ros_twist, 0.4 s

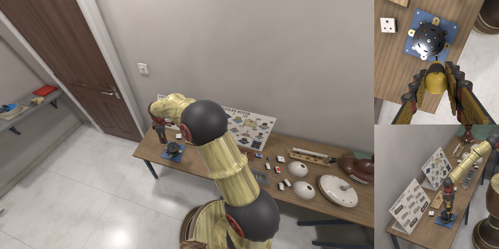R 519 392 234, 0 -1 -100, -98 -17 0, 31. Base. Camera 53 202 958, 64 4 -77, 7 -100 0

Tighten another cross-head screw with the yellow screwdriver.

twist: {linear: {x: -0.004, y: 0.002, z: 0.000}, angular: {x: -0.01, y: -0.02, z: -2.02}}
gripper: {position: 0.022}
cmd_vel: {linear: {x: 0.000, y: 0.000}, angular: {z: 0.000}}
